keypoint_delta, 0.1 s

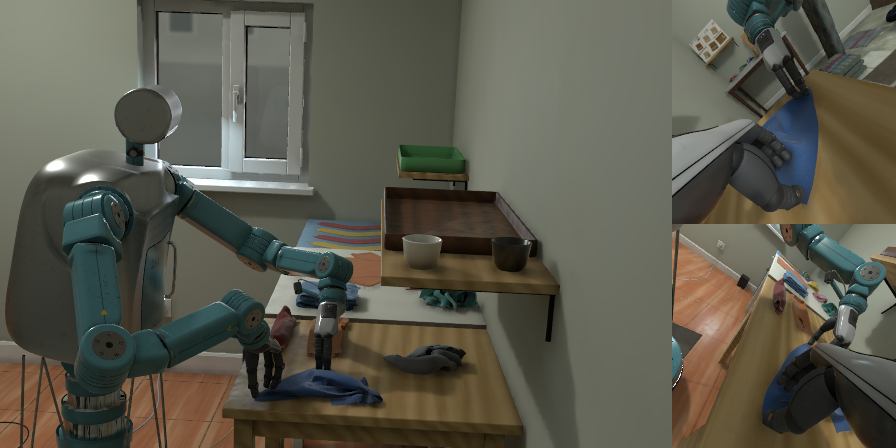R -128 687 1609, 0 100 0, 46 0 89, 38, tips 15 20 125, 21 73 126, 4 73 126. L -4 690 1752, 0 100 0, 3 0 100, 38, tips 15 -20 124, 21 -73 125, 4 -73 125. Base. Camera 710, 1 21 98, 100 -4 0

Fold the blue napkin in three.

R500504500498500496502500504t500500500i500500500 L500504500500500495500500504t500500500i500500500m500500500
